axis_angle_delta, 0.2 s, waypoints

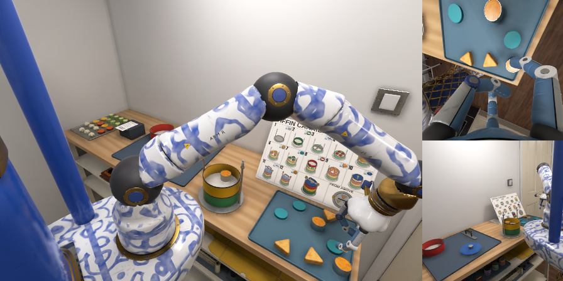R 480 -309 138, 1 31 -95, -5 -95 -31, 54, tips 0 22 112, 36 21 146, -36 20 147. Base. Camera -42 -384 648, 55 68 -50, 78 -63 0

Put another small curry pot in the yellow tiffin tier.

position: 0.3 -2.2 -4.5; rotation: 0.08 -0.11 0.99 3.5; gripper: 5.4; thumb: 0.0 0.0 -0.1; index: 0.0 0.0 0.0; middle: 0.0 0.0 0.0
base: 0.0 0.0 0.0
